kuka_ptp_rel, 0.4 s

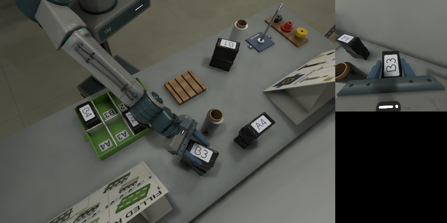R joints 55 71 51 76 -18 8 137, 785 -261 146, 79 15 -59, 19 -98 0, 53. Torso joints 563. Camera 792 -460 741, -26 37 -89, 78 62 3

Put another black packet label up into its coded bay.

PTP_REL {A1 6.72, A2 -8.26, A3 -2.06, A4 15.82, A5 3.79, A6 -9.43, A7 1.86}
GRIP(40.9)
